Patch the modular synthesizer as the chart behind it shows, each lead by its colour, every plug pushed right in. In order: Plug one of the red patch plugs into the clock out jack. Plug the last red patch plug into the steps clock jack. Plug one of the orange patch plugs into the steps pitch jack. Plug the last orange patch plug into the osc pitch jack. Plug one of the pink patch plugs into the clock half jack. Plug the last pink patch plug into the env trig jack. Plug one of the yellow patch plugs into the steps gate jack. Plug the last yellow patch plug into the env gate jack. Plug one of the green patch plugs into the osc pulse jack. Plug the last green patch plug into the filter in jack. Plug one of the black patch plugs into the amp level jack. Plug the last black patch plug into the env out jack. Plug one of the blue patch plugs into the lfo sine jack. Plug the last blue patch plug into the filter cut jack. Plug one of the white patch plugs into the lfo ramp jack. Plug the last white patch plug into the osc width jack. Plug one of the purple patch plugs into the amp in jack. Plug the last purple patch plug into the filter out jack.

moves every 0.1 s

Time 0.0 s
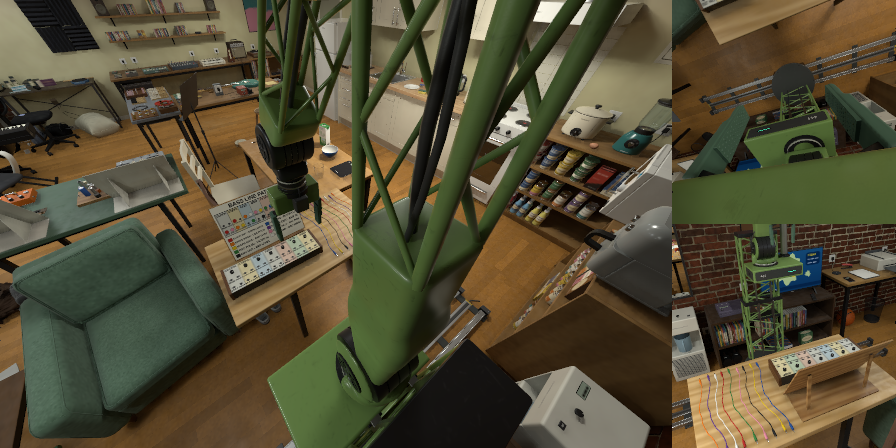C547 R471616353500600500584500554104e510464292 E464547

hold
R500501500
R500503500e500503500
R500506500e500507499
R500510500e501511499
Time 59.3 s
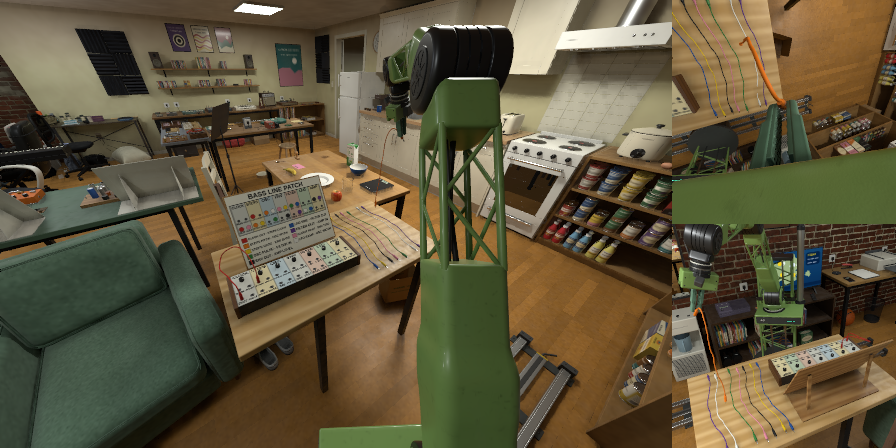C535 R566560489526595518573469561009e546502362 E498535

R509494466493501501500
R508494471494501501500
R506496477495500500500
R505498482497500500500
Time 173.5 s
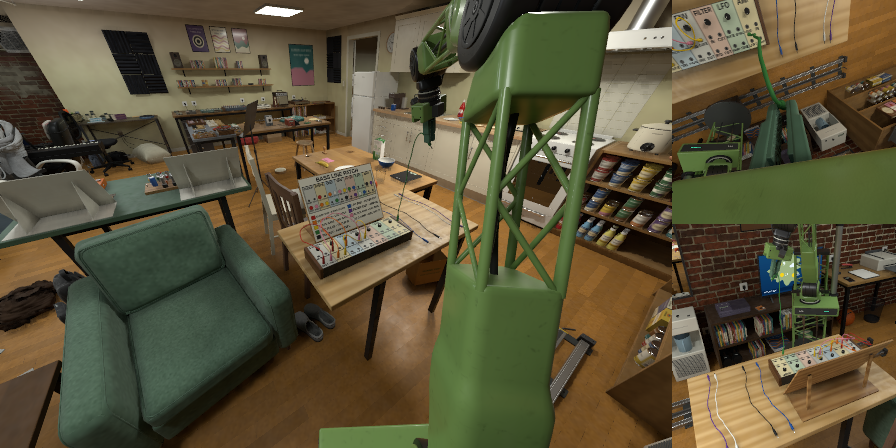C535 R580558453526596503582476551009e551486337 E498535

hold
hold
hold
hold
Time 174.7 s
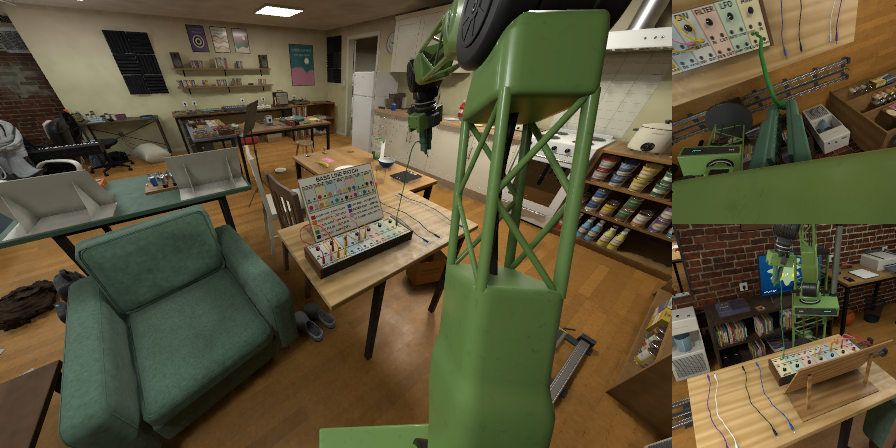C535 R577567452524597504583477551009e550486336 E498535

R475544489506499506500
R468547486507499508500
R462546484509499511500
R458545484510499513500
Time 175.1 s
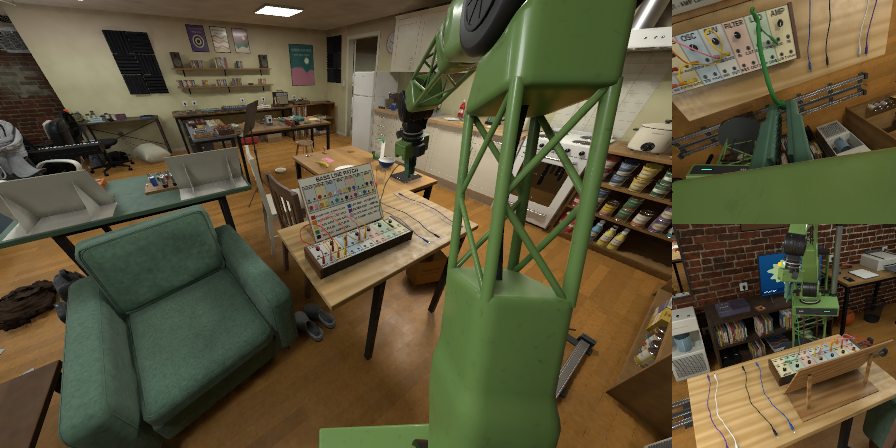C535 R562588446512598516585482550009e547483330 E498535

R455544484511498513500
R455545485511498514500
R459542486511499514500
R462539488510499513500
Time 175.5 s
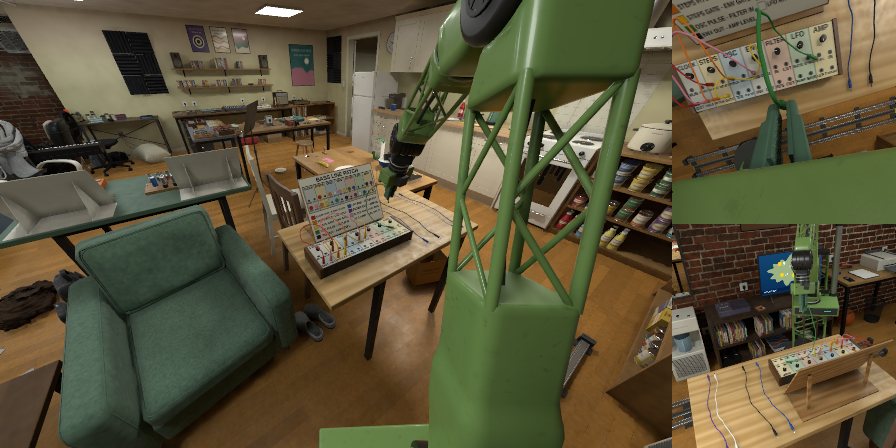C535 R544607440493594532587490549009e545481325 E498535

R467534490509498510500
R475527492507499508500
R480523493505499507500
R483521495505499506500
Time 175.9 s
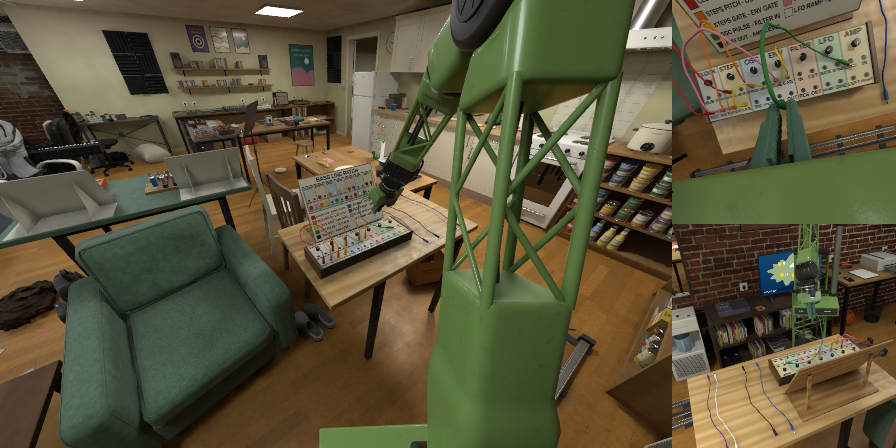C535 R533619436482589541587495550009e543481327 E498535

R486518495504499505500
R489515494503500504500
R490515495503500504500
R491516494503499504500
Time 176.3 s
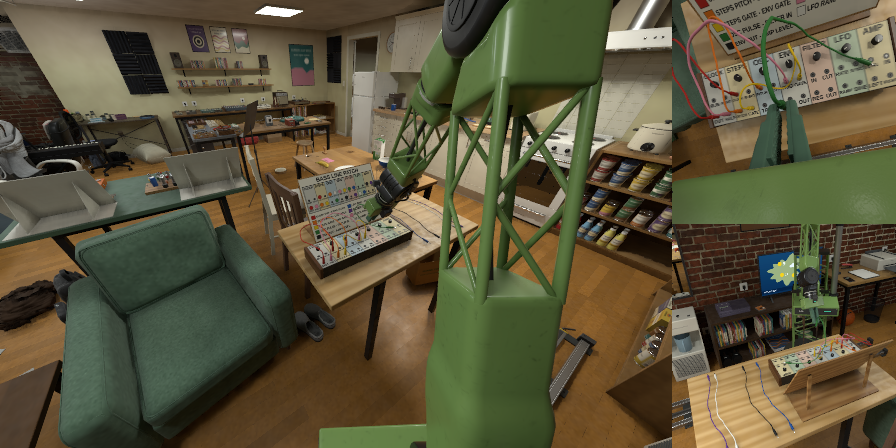C535 R528626434476586545587497550009e543483330 E498535

R493516493502499503500
R494517493502500503500
R495518492502500502500
R496519492502500502500
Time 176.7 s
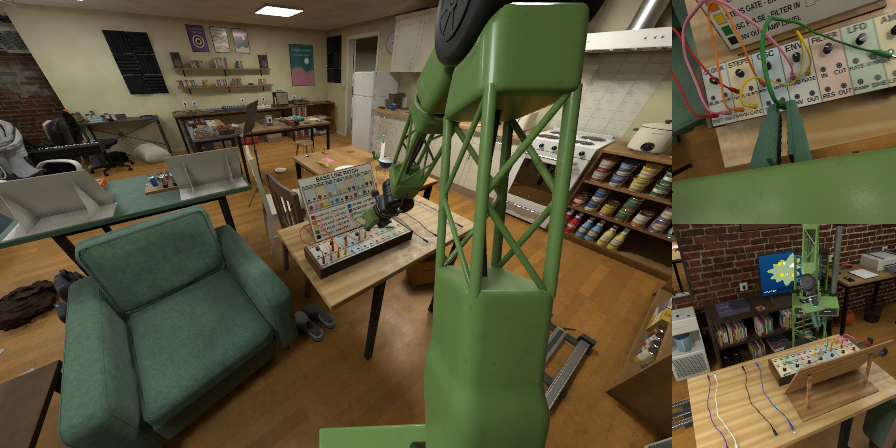C535 R526632431473584548587499550009e542485334 E498535

R496521491502500502500
R499528490502500502500
R501535488
R500536493
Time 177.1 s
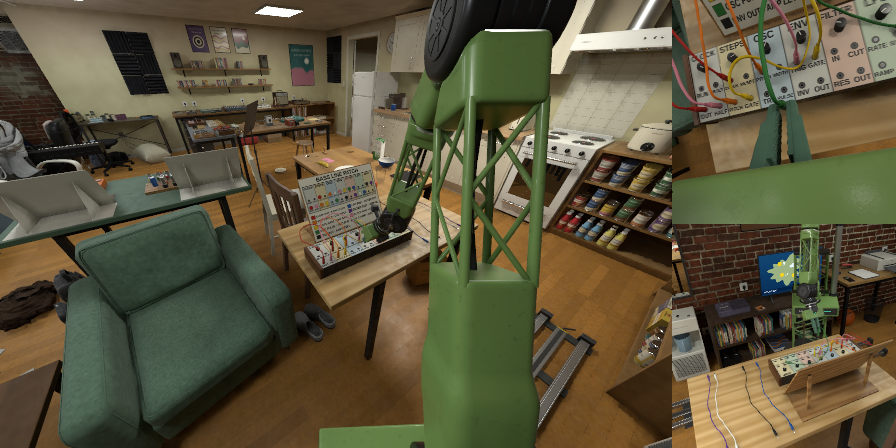C535 R525646426471582550587500550009e543489343 E498535

R496534502
R492525512
R489514519
R489504518
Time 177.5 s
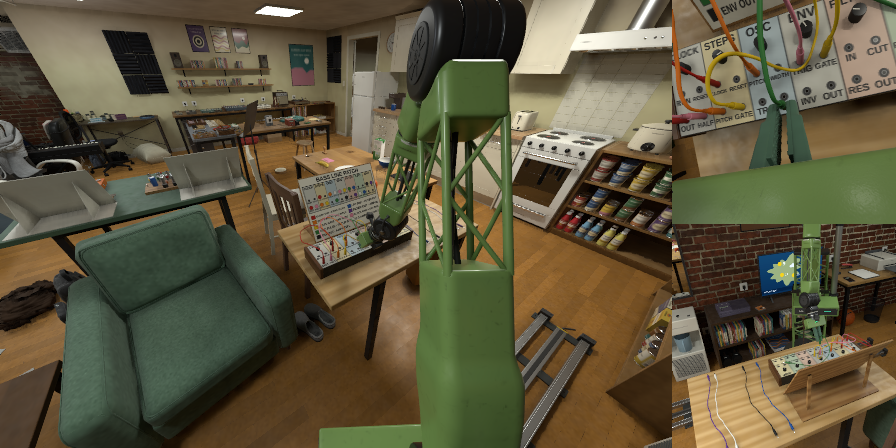C535 R522655431471582550587500550009e541497355 E498535

R492501512
R496500507
hold
R500500500
